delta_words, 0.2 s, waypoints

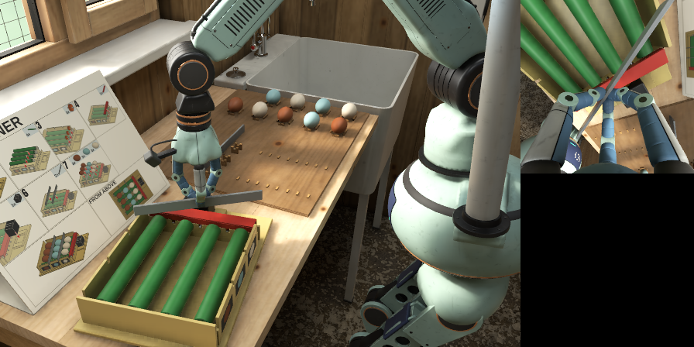R -114 540 749, 0 100 -5, -21 5 98, 2, tips 0 -11 146, 7 5 145, -6 5 144. Base. Camera 650, 0 55 84, 100 0 0

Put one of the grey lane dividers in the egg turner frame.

R left 14 up 2 near 54 tipnear 1 cw 9 close 2t500510495i492494494m507493495
